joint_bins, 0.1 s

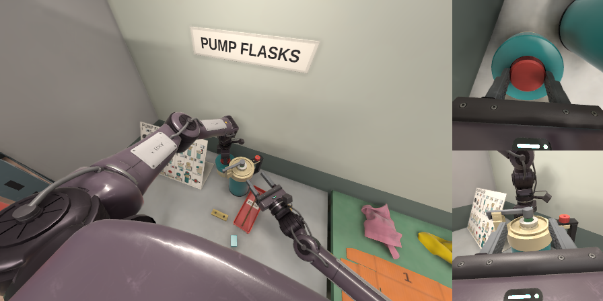R joints 19 39 -74 98 20 13 -145, 466 41 272, 60 80 -1, 80 -60 1, 66. L joints 74 13 -126 33 -53 22 -124, 610 249 121, 0 0 -100, -91 -41 0, 55. Torso joints 881. Camera 127 31 847, 58 26 -77, 40 -92 0

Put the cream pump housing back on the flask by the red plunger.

128 128 128 128 128 128 128 154 134 134 131 139 125 124 129 109 128
